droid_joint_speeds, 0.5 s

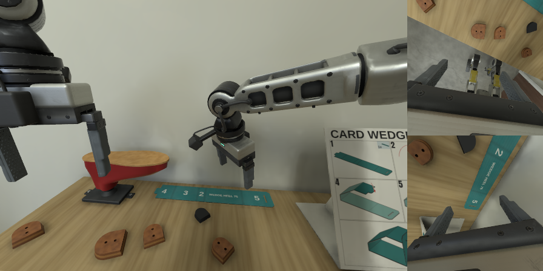R joints 130 20 -123 89 -70 80 -55, 504 -134 138, 23 -21 -95, 91 39 13, 98. L joints 146 41 -113 102 133 -98 55, 361 180 249, 0 0 -100, 0 -100 0, 110. Torso joints 237. Base. Camera 133 -9 373, 94 -10 -33, -10 -99 0

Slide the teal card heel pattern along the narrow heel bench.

[-0.48, -0.21, 0.03, -0.80, 0.40, 0.00, 0.51, 0.11, 0.00, 0.00, 0.00, 0.00, 0.00, 0.00, 0.00, 0.00, -0.001, 0.000, 0.000, 0.000]
